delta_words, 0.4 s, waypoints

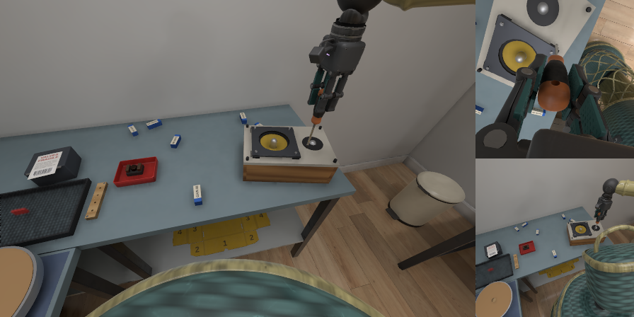R 228 256 463, 0 100 -1, 21 -1 -98, 31. Base. Head 3 46. Camera 568, 0 72 70, 100 0 0

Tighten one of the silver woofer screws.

R left 6 up 1 ccw 2 close 31 B500500500
